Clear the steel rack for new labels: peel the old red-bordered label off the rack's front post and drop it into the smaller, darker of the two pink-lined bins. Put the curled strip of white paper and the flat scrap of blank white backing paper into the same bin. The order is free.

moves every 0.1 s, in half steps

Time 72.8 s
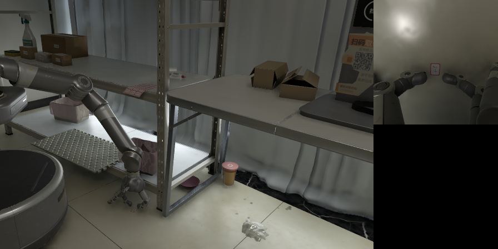C521 R442737573500600500407500538029t500471657i530622659m500523660r470625657e379594594

hold
Rt500505499i500501499m500496498r500498502
Rt500503500i500503497m500499500r500500499
Rt500502499i500502498m500495498r500499501
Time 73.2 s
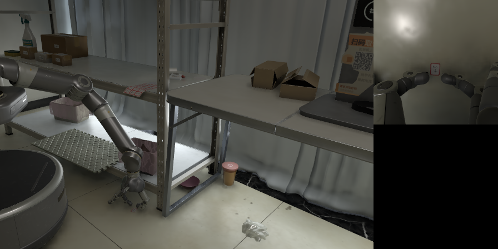C521 R442737573500600500407500538023t500475657i530621660m500521659r470623659e379594594

Rt500505498i500499501m500491496r500496504
Rt500500501i500505496m500502501r500504497
R500502500i500505496r500503497
R500504500
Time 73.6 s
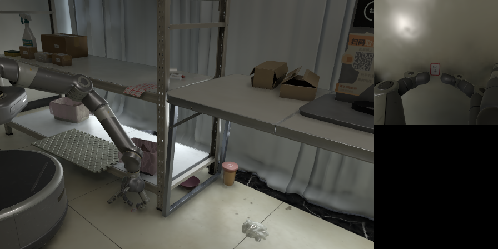C521 R442738573500600500407500538022t500476658i530624658m500521659r470623659e379595594

R500506500r500502498
R500506500
R500506500
R500506500
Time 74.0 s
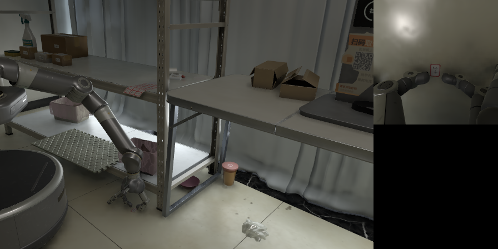C521 R442739574500600500407500538024t500475658i530625657m500522660r470623659e379596594

R500506500
R500506500
R500506500
R499506498
